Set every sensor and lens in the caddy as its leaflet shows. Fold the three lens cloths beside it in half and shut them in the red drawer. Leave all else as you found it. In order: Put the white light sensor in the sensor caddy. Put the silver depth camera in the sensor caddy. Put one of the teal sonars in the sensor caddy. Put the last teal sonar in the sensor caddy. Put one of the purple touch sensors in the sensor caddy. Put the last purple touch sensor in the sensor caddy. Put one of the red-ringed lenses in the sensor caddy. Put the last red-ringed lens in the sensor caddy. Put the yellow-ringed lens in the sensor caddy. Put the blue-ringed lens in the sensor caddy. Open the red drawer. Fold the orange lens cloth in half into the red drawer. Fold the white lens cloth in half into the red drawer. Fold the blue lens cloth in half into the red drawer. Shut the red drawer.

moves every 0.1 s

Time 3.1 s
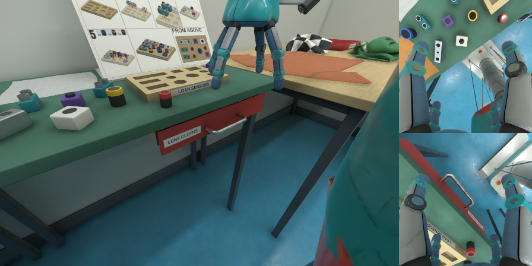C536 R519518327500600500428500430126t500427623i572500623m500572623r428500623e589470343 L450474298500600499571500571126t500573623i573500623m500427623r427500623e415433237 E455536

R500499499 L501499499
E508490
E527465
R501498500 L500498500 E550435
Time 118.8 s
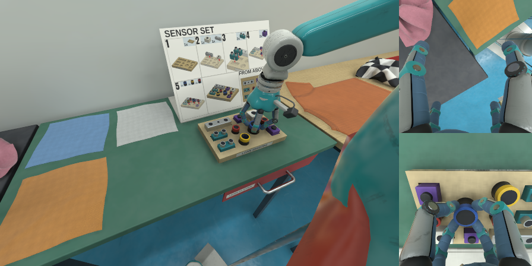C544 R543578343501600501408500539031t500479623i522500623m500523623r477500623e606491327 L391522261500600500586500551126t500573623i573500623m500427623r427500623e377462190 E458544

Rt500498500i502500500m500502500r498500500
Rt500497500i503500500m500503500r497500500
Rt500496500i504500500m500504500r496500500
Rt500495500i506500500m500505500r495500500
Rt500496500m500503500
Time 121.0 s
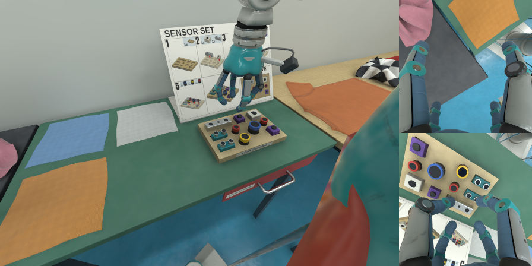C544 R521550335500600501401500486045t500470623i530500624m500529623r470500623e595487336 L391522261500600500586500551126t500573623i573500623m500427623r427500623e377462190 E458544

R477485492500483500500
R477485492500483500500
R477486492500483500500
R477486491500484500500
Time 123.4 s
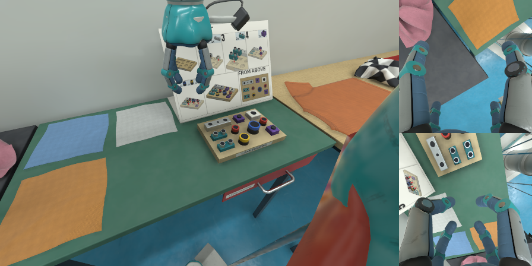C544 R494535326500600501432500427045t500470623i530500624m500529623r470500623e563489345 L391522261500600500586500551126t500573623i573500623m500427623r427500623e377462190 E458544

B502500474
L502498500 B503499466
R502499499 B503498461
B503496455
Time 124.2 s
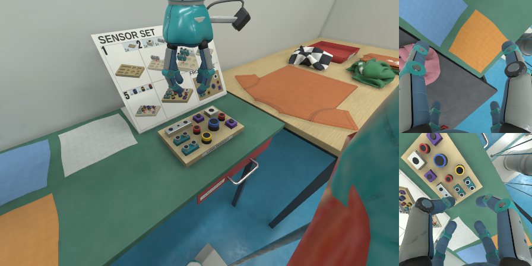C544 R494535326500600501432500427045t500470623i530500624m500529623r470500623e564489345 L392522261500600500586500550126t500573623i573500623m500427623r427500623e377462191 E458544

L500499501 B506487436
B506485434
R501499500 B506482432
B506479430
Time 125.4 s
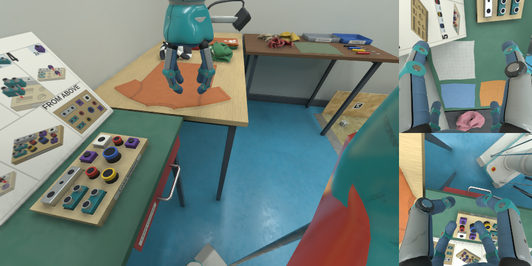C544 R494535326500600501432500427045t500470623i530500624m500529623r470500623e562489346 L392522262500600500586500550126t500573623i573500623m500427623r427500623e378462188 E458544

B510457463
L500499500 B508455468
B507454475
B507452483
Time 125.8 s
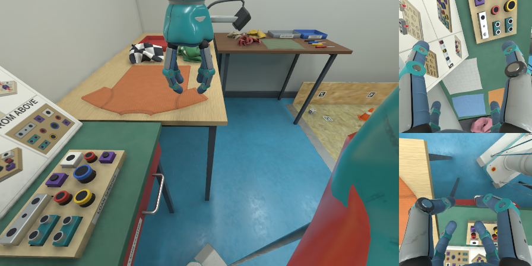C544 R494535326500600501432500427045t500470623i530500624m500529623r470500623e563489345 L392522261500600500586500550126t500573623i573500623m500427623r427500623e378462189 E458544

B505450490
B504449497
R500498499 L500498498 B502449501
B501448508
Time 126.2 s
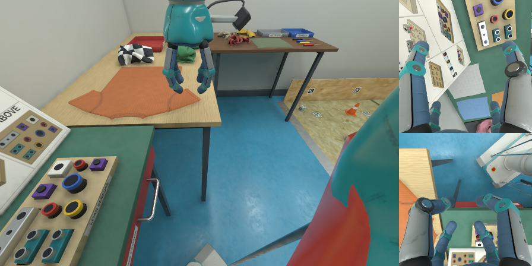C544 R494535326500600500431500427045t500470623i530500624m500529623r470500623e564489344 L392522261500600500587500550126t500573623i573500623m500427623r427500623e377462191 E458544

L500498497 B494448509
R500499499500499500500 L501499498 B480449500
R502498497 B464452480
B453454473
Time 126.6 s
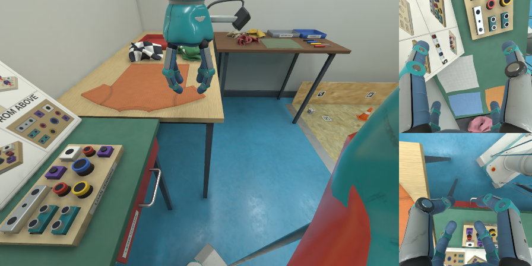C544 R494535326500600500432500427045t500470623i530500624m500529623r470500623e563489346 L392522261501600500587500550126t500573623i573500623m500427623r427500623e376462192 E458544

B448455473
L500499500 B449456473
B456457473
B468457473
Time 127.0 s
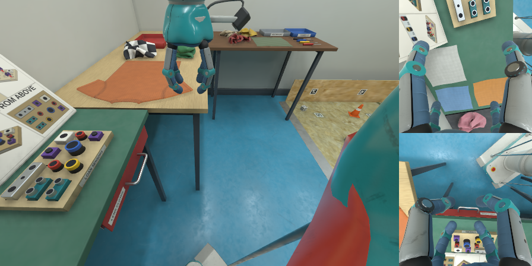C544 R494535327500600501432500427045t500470623i530500624m500529623r470500623e563489346 L392522261500600500586500550126t500573623i573500623m500427623r427500623e376462193 E458544

B484458473
hold
hold
hold
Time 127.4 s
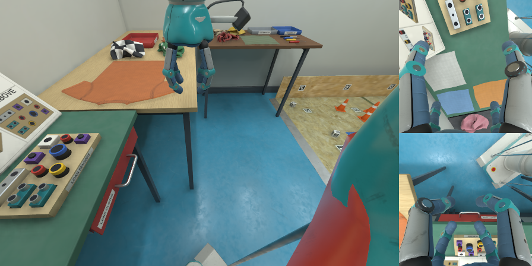C544 R494535326500600500432500427045t500470623i530500624m500529623r470500623e564489344 L392522261500600500586500550126t500573623i573500623m500427623r427500623e377462190 E458544

L500497495
hold
R500499500
hold
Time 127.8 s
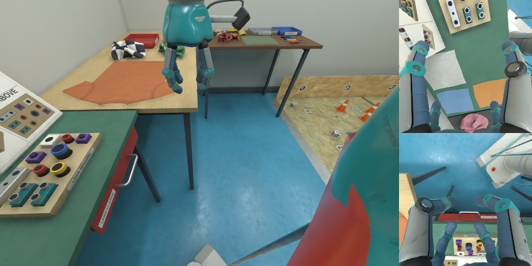C544 R494535326500600500432500426045t500470623i530500624m500529623r470500623e564489344 L392522261500600500586500550126t500573623i573500623m500427623r427500623e377462190 E458544

hold
hold
B500500500
R500503501e500504500 L500503501e500507500
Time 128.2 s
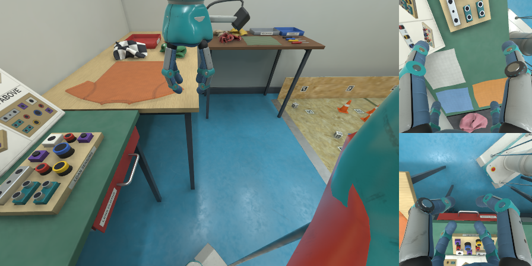C544 R494535326500600500432500426045t500470623i530500624m500529623r470500623e564489344 L392521261500600500586500550126t500573623i573500623m500427623r427500623e377462191 E458544

R499510501e500510500 L500511501e500518500
R502517498e501516500 L501517499e500526500
R503523498e502520500 L502522499e500529501
R502523500e501521500 L501523500e500528501
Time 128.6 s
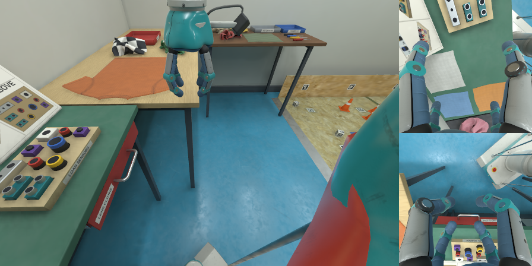C544 R494537326500600500432500426045t500470623i530500624m500529623r470500623e564490345 L392523261500600500586500550126t500573623i573500623m500427623r427500623e377466191 E458544

R500519500e500520501 L500520501e500525501
R500518499e500520501 L501518500e500525501
R501518499e499520501 L501517498e499525500
R500520499e499522501 L501519498e499526499
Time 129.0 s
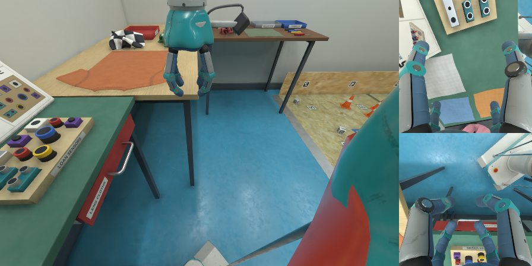C544 R494536326500600500432500427045t500470623i530500624m500529623r470500623e564488345 L392523261500600500586500550126t500573623i573500623m500427623r427500623e377466191 E458544

R499520499e499522501 L500520499e499526500
R500518499e499520501 L500518500e499525500
R500511500e499516502 L500512499e499521500
Le499511498
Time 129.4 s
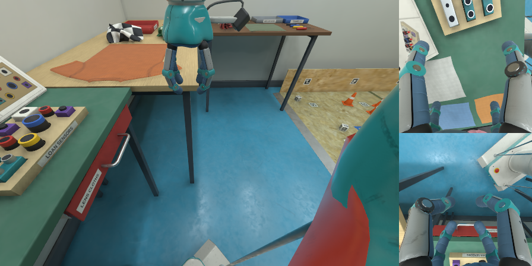C544 R494534326500600500432500426045t500470623i530500624m500529623r470500623e564487345 L392521261500600500587500550126t500573623i573500623m500427623r427500623e376468191 E458544

hold
R501499499
hold
hold
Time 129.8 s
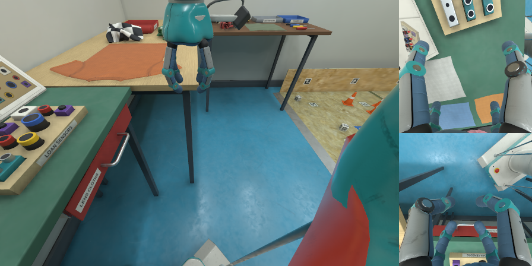C544 R494534326500600500432500427045t500470623i530500624m500529623r470500623e564488346 L392521261500600500587500550126t500573623i573500623m500427623r427500623e376469190 E458544

E502500
E519501
E548502
E582504
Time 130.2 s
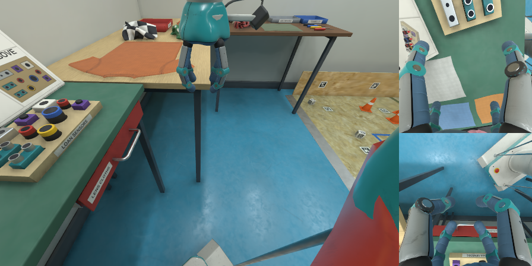C544 R505534326500600500424500435045t500470623i530500624m500529623r470500623e576488338 L396521273500600500592500540126t500573623i573500623m500427623r427500623e373469205 E464544

E608505
E619506
E613505
E589504
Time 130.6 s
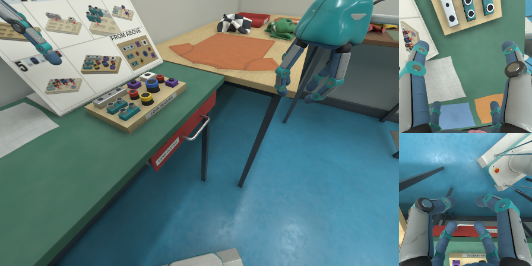C546 R549534313500600500403500478045t500470623i530500624m500529623r470500623e618488289 L428521317500600500600500493126t500573623i573500623m500427623r427500623e376468267 E492546

E554502
hold
hold
hold
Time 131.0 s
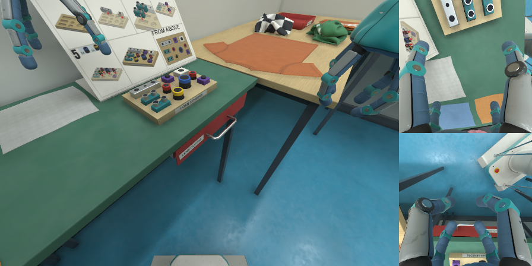C546 R560534306500600500400500491045t500470623i530500624m500529623r470500623e625487273 L440521326500600500598500479126t500573623i573500623m500427623r427500623e382468284 E500546

hold
hold
hold
R497501501501500502500t500505500i495500499m500496500r505500500
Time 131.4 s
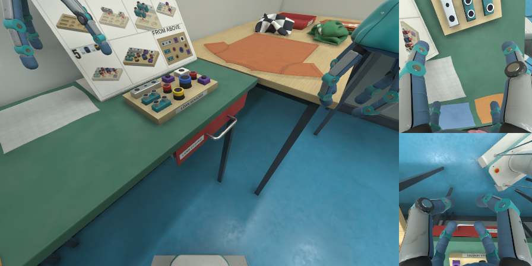C546 R560534306500600501400500491045t500470623i530500624m500529623r471500623e625487273 L440521326500600500598500479126t500573623i573500623m500427623r427500623e382468284 E500546

R492505503503501504500t500504499i494500498m500496499r505500499
R485512507506502507500t500503500i496500500m500498500r503500500
R480517509508502510500t500503499i496500499m500496499r504500499
R477520511510501512500t500507498i491500497m500491497r510500497
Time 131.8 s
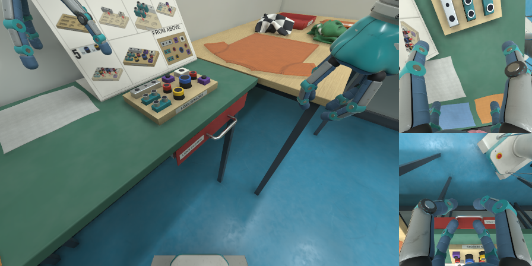C546 R553540309488599510401489493036t500476622i524500623m500525622r476500623e624492272 L440521326500600500598500479126t500573623i573500623m500427623r427500623e382468284 E500546

R476521512511501513500t500501500i498500500m500499500r502500500
R476521512511500513500t500503499i494500498m500495499r505500498
R475521512511500513500t500497502i504500502m500504502r495500502
R475522512511500513500
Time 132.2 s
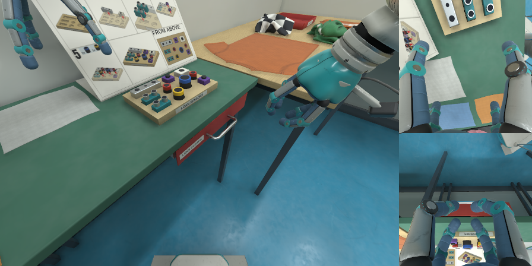C546 R541550316470592526405471490032t500477623i521500622m500522622r478500622e622502268 L440521326500600500598500479126t500573623i573500623m500427623r427500623e382468284 E500546

R474524513511500512500t500497501
R475526514510499511500t500499500
R476527516509499510500
R479527516508500508500i501500500
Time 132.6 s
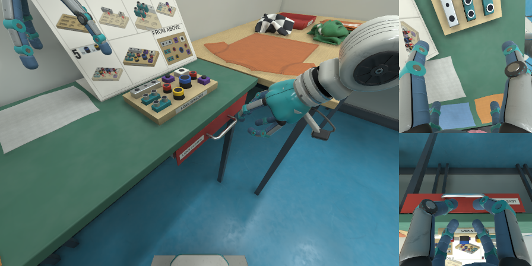C546 R531562323456582537410459484036t500475623i524500623m500525623r475500623e616513264 L440521326500600500598500479126t500573623i573500623m500427623r427500623e382468284 E500546

R482526515506500506500
R487519511504500504500
R492512507503500503500
R496505503
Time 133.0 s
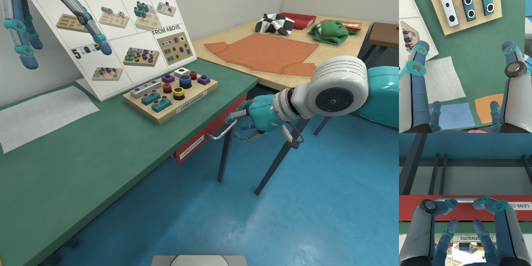C546 R525570327451577542413455481036t500475623i525500623m500525623r475500623e610519263 L440521326500600500598500479126t500573623i573500623m500427623r427500623e382468284 E500546

hold
hold
hold
hold
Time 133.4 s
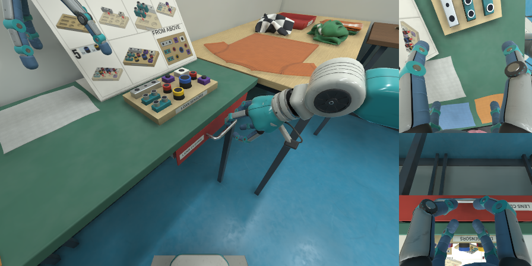C546 R525570327451577542413455481036t500475623i525500623m500525623r475500623e610520263 L440521326500600500598500479126t500573623i573500623m500427623r427500623e382468284 E500546

R499500501
R498503502
R496506504
R494509506
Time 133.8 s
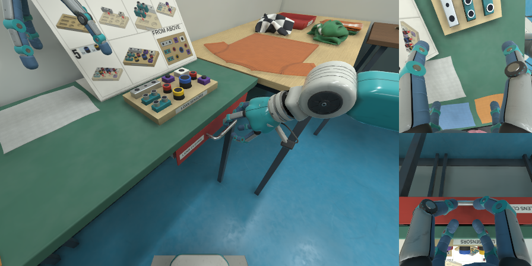C546 R524572329451577542413455482036t500475623i525500623m500525623r475500623e608520263 L440521326500600500598500479126t500573623i573500623m500427623r427500623e382468284 E500546

R492511507
R492512507
R493511507
R494510507
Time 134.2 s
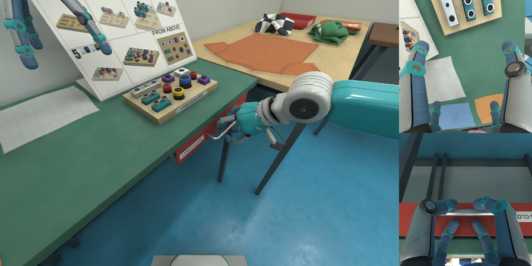C546 R521577332451577542413454481036t500475623i525500623m500525623r475500623e603522265 L440521326500600500598500479126t500573623i573500623m500427623r427500623e382468284 E500546

R495508505
R497504503
R499501501
hold
hold
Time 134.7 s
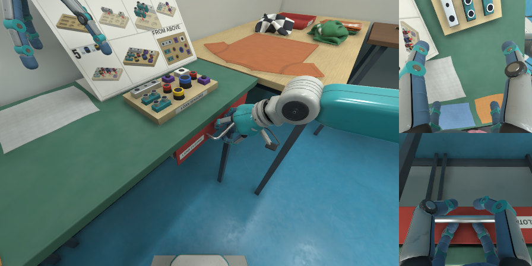C546 R520580334451577542413455481036t500475623i525500623m500525623r475500623e600523266 L440521326500600500598500479126t500573623i573500623m500427623r427500623e382468284 E500546

Rt500504500i496500500m500496500r505500500
Rt500505500i495500500m500495500r506500500
Rt500505500i495500500r506500500
Rt500505500i495500500m500495500r506500500
Rt500505500i495500500m500495500r506500500
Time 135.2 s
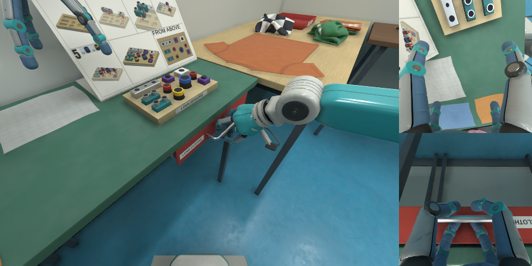C546 R520580334451577542413455481025t500481623i519500623m500520623r481500624e600523266 L440521326500600500598500479126t500573623i573500623m500427623r427500623e382468284 E500546

Rt500505500i495500500m500495500r506500500
Rt500505500i494500500m500495500r506500500
Rt500505500i494500500m500495500r506500500
Rt500505500i494500500m500495500r507500499
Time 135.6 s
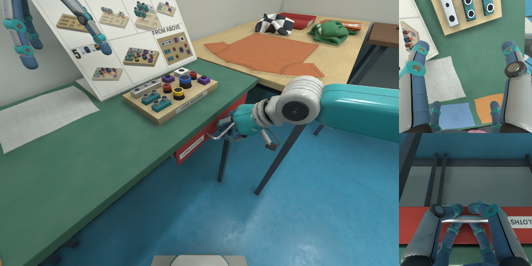C546 R520580334451577542413455481013t500487623i513500624m500514623r488500624e600523266 L440521326500600500598500479126t500573623i573500623m500427623r427500623e382468284 E500546

Rt500505500i494500500m500495500r507500499
Rt500500499i494500500m500494500r506500500
Ri494500500m500494500r505500500
R499498499t500499499i494500499m500494499
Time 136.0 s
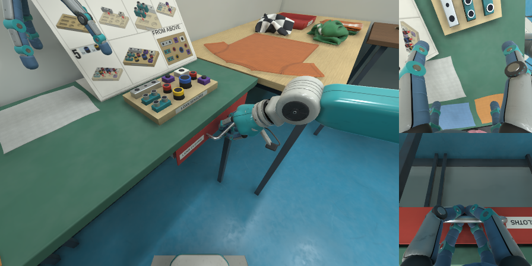C546 R520580334451577542413455482007t500489623i508500624m500509624r494500624e601523266 L440521326500600500598500479126t500573623i573500623m500427623r427500623e382468284 E500546

Rt500502499i496500498m500497498r504500498
Rt500509496i486500491m500487491r514500491
Rt500512494i482500487m500482488r519500487
hold
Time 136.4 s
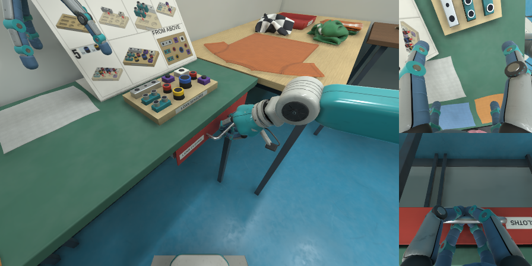C546 R520580334451577542413455482003t500491622i506500623m500508623r496500623e600523266 L440521326500600500598500479126t500573623i573500623m500427623r427500623e382468284 E500546

Rt500512493i480500486m500480487r520500486
Rt500498501i500500501m500497500r501500500
R499496499m500495500
Rt500504498i491500495m500492495r509500495
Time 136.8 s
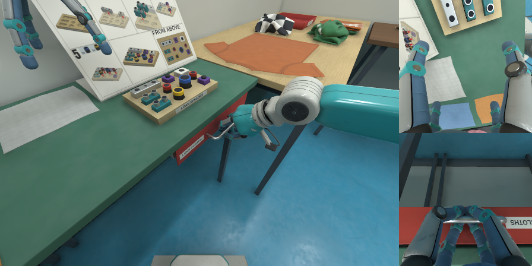C546 R520580334451577542413454481006t500489623i507500625m500509625r495500624e600523266 L440521326500600500598500479126t500573623i573500623m500427623r427500623e382468284 E500546

R500497500t500514492i478500485m500479485r522500485
Rt500515491i477500483m500478484r523500483
Rt500511494i481500487m500482488r519500487
Rt500512492i478500484m500479485r522500484
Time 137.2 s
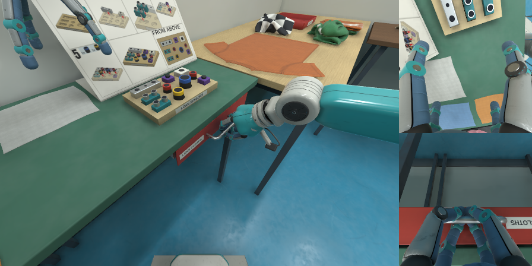C546 R520580334451577542413455482002t500492622i505500623m500507623r496500623e600523266 L440521326500600500598500479126t500573623i573500623m500427623r427500623e382468284 E500546

R500496498t500516490i474500480m500475481r526500479
R502496497t500518488i471500477m500472478r529500476
R506496493t500519486i469500473m500470474r531500472
R511496489t500520486i468500472m500469473r532500471
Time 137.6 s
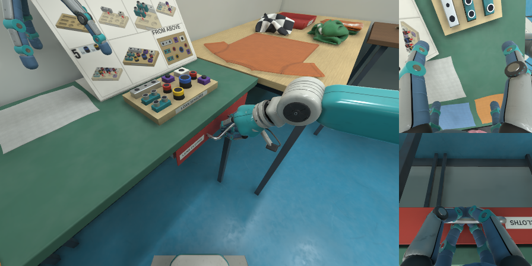C546 R520580333451576542413454481000t500493622i505500623m500506623r496500623e601523265 L440521326500600499598500479126t500573623i573500623m500427623r427500623e382468283 E500546

R515496485t500520485
R517495484
R517495484
R516495484
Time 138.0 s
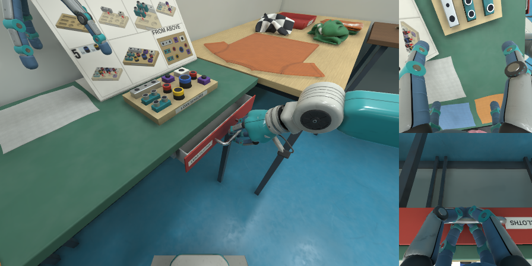C546 R526580328451577542413454482000t500493621i504500623m500506622r496500623e608522261 L440521326500600500598500479126t500573623i573500623m500427623r427500623e382468283 E500546

R516495484
R517495484
R517495483
R516495483
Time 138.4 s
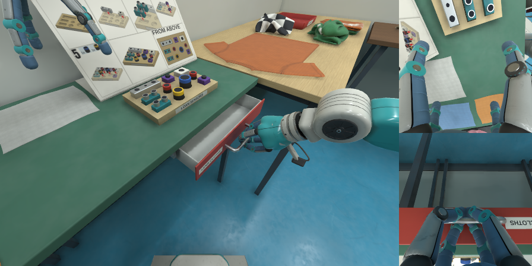C546 R533580322451577542413455481000t500493621i504500623m500506622r496500623e614521255 L440521326500600500598500479126t500573623i573500623m500427623r427500623e382468283 E500546

R516495484
R516495484
R516495483
R516495483
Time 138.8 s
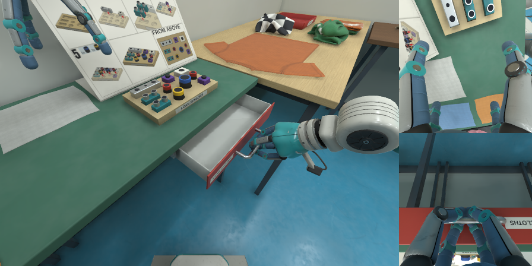C546 R538581317451577542413455481000t500493621i504500623m500506622r496500623e620519250 L440521326500600500598500479126t500573623i573500623m500427623r427500623e382468283 E500546

R516495483
R516495483
R516495483
R515495484
